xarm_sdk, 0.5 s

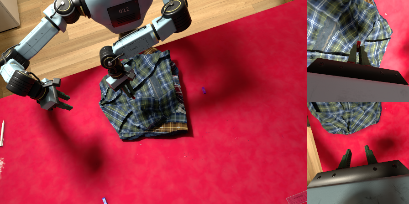R 434 -341 209, 6 39 -92, 99 6 9, 40. L 434 -94 112, 34 15 -93, 38 -92 0, 10. Camera 990 -78 1108, -43 6 -90, 32 94 -9
right.set_servo_cartesian([434.5, -340.6, 209.3, 174.6, -22.9, 95.8])
right.set_gripper_position(313)
left.set_servo_cartesian([433.6, -94.4, 112.3, -179.8, -21.9, 22.5])
left.set_gripper_position(74)

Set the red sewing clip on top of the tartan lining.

right.set_servo_cartesian([434.5, -340.5, 209.1, 174.6, -22.9, 95.8])
left.set_servo_cartesian([416.1, -113.5, 33.1, -180.0, -21.7, 22.5])
left.set_gripper_position(1)
